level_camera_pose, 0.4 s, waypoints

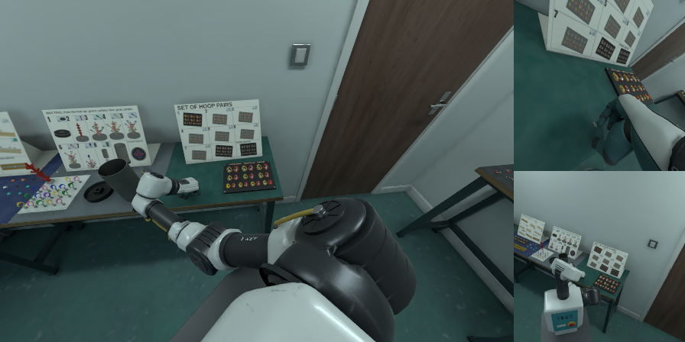R -286 644 441, 0 100 0, 63 0 77, 0, tips 18 39 106, 19 52 108, 6 44 67, -10 41 60, -22 40 54. Base. Head -48 47. Camera 664, 0 74 68, 100 -1 0
R428661360500600500563500577000t500500500i500500500m500500500r500500500l500500500 B500500500 E500500

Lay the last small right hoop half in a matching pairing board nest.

R436656374500600500526500597000t500503499i500498499m500500499r500500499
